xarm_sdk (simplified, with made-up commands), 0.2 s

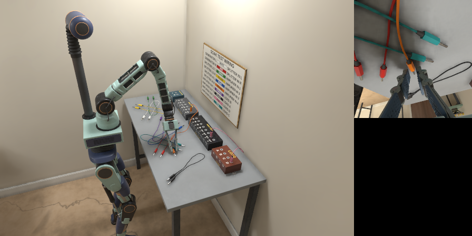R 413 -114 35, -3 -57 -82, 100 -5 0, 19. Base. Camera 41 -1360 1098, 25 80 -54, 95 -30 0
arm.set_servo_cartesian([412.6, -114.3, 35.1, 179.8, 35.1, 87.1])
arm.set_gripper_position(118)
base.move(0.0, 0.0, 0.0)

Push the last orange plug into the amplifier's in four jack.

arm.set_servo_cartesian([412.8, -114.8, 20.6, 179.8, 35.1, 87.5])
